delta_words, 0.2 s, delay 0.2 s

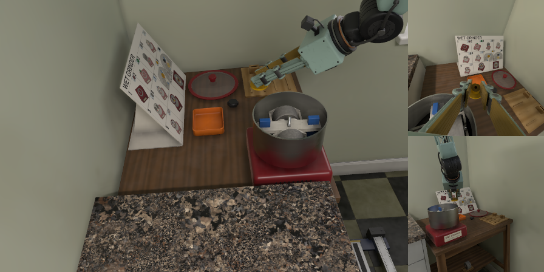R 111 586 846, -71 62 34, 42 -1 91, 26. Camera 850, -7 69 72, 100 10 0

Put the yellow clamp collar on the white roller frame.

R right 44 up 38 near 84 tipnear 1 cw 5 close 12
